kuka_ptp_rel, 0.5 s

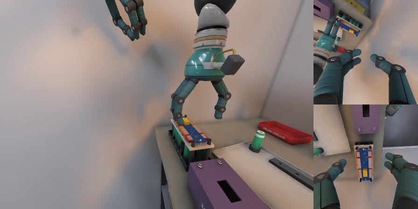R joints 113 20 -92 76 107 -76 -56, 443 91 151, -1 -1 -100, -68 73 0, 92, tips 0 -55 145, 12 54 147, -12 54 147. L joints 150 -11 118 127 89 89 -8, 428 279 352, 50 -19 -85, 31 95 -3, 22, tips 0 20 145, 12 -19 147, -12 -19 147. Torso joints 473. Base. Head 33 20. Camera 186 51 266, 79 51 -34, 54 -84 0

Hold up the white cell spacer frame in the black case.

R: PTP_REL {A1 -2.47, A2 -9.86, A3 -0.44, A4 -19.34, A5 0.23, A6 -1.48, A7 -9.68}
R: GRIP(92.6)
L: PTP_REL {A1 0.28, A2 0.02, A3 -0.20, A4 0.05, A5 -0.16, A6 0.10, A7 0.00}
L: GRIP(22.0)
SET_torso({t1 -0.9})
